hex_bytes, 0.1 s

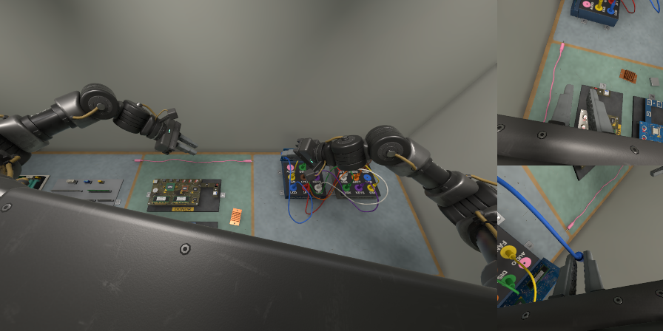R 135 536 348, -59 69 41, -69 -70 18, 12. L -202 546 383, 65 76 0, 0 0 -100, 21. Base. Head 12 60. Camera 759, 0 87 50, 100 0 0

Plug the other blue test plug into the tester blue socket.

73975471982C7CA9DAFFF800800800800800800CFE800800800800800
